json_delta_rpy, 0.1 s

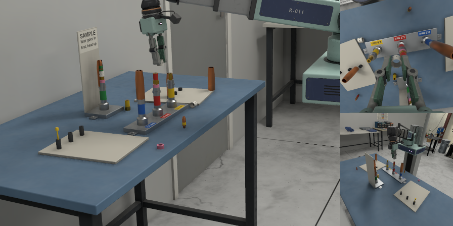R 598 249 1039, -14 2 -99, 18 98 0, 19. Camera -205 1782 1388, 43 -85 -29, -90 -44 -5

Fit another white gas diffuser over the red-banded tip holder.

{"arm": {"position": {"x": 1.2, "y": 1.7, "z": -4.0}, "rotation": {"roll": 0.0, "pitch": 0.1, "yaw": 0.2}, "grip": 0.10}}
